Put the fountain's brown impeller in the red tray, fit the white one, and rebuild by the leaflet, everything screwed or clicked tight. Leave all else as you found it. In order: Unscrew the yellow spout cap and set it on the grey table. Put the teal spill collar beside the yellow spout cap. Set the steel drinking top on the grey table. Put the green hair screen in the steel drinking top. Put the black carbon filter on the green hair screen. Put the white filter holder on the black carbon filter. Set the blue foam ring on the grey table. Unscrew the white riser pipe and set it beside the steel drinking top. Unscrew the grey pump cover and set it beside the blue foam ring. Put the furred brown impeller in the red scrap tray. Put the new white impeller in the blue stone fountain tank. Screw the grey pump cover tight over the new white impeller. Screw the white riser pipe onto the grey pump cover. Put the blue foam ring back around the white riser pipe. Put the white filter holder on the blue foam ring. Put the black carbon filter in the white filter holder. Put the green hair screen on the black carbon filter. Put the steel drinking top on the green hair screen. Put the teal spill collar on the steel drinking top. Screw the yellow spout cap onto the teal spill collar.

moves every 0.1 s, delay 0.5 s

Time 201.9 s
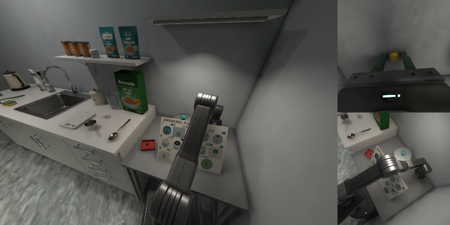C535 R595679432500600500405500531041e546571370

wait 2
R498490500
R494480500
R483471503
R471467506
R464466507
R462468507
R461469508
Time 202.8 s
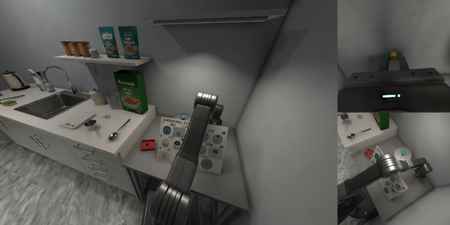C535 R594675432500600500405500531025e545569369

R460469508
R460470508
R459471509
R457475509
R455480509
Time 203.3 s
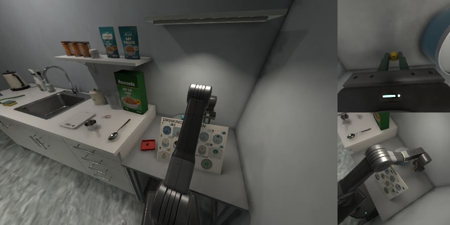C535 R576658437500600500405500532025e533556366

R454484509
R454486510
R459490509
R466495507
R479503504
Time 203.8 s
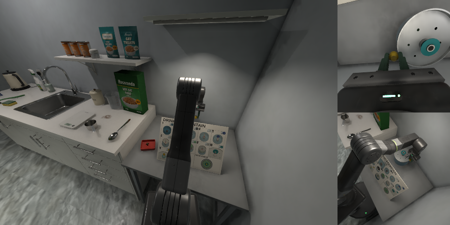C535 R550643442500600500405500532025e519549363

R491509501
hold
R499501499
hold
hold
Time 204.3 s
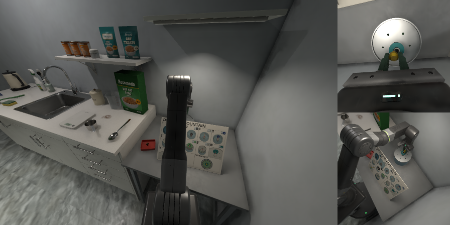C535 R533641446500600500405500531025e510547363

R500502499
R500505499
R500505499
R500504499
R500503499
R500503499
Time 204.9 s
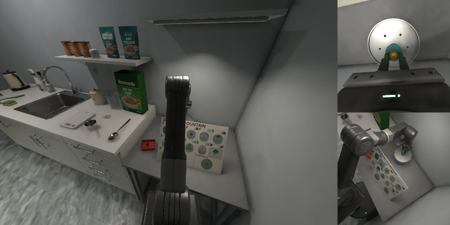C535 R532642447500600500405500531025e509548364

hold
hold
hold
R500501499
R500504499
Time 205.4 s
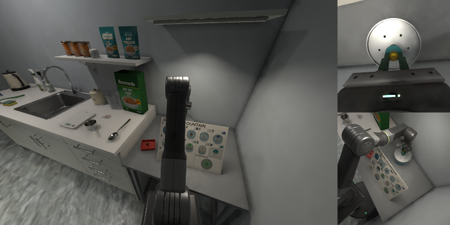C535 R532645446500600500405500531025e510549364

R500505499
R500505499
R500506499
R499508499
R500508499
